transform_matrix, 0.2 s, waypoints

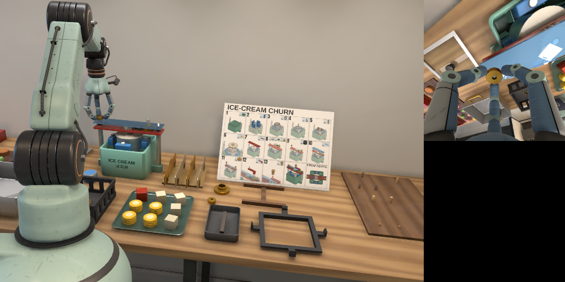R 576 50 211, 0 0 -100, -93 -36 0, 29, tips 0 -23 146, 20 10 146, -20 12 146. Base. Camera -745 -293 679, 92 -6 -39, -4 -100 5
matrix: 0.357 -0.934 -0.003 0.576 -0.934 -0.357 -0.002 0.050 0.001 0.003 -1.000 0.211; gripper: 0.029; thumb: 0.000 -0.023 0.146; index: 0.020 0.010 0.146; middle: -0.020 0.012 0.146
base: 0.000 0.000 0.000

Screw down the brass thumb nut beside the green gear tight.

matrix: 0.750 -0.662 -0.006 0.576 -0.662 -0.750 0.000 0.050 -0.004 0.003 -1.000 0.211; gripper: 0.031; index: 0.021 0.010 0.146
